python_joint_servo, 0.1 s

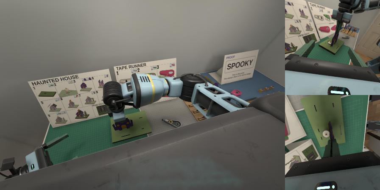R joints 79 12 -85 102 -110 95 -2, 363 13 135, 1 0 -100, -100 1 -1, 3. L joints -22 27 18 124 110 -63 101, 286 238 160, 45 -88 -14, -89 -46 -1, 109. Torso joints 510. Base. Camera 97 -21 623, 62 -18 -76, -28 -96 0
right.servo_j([1.373, 0.210, -1.483, 1.773, -1.923, 1.652, -0.028])
right.gripper.move(0.003)
left.servo_j([-0.382, 0.469, 0.320, 2.160, 1.918, -1.105, 1.762])
left.gripper.move(0.109)
torso.move(0.510)
base.move(0.000, 0.000, 0.000)

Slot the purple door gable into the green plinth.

right.servo_j([1.366, 0.210, -1.489, 1.769, -1.931, 1.644, -0.031])
right.gripper.move(0.000)
